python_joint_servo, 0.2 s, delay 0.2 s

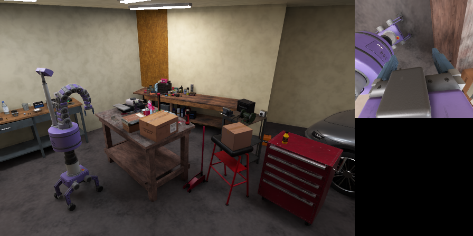R joints -4 2 15 32 -37 18 -48, 377 -6 272, 0 1 -100, 96 -28 0, 94. Torso joints 192. Base. Camera -1057 -2572 1391, 73 54 -40, 59 -80 0
arm.servo_j([-0.066, 0.029, 0.257, 0.559, -0.654, 0.307, -0.841])
arm.gripper.move(0.094)
torso.move(0.192)
base.move(0.000, 0.000, 0.000)

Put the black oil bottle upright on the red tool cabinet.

base.move(0.051, 0.123, 0.006)
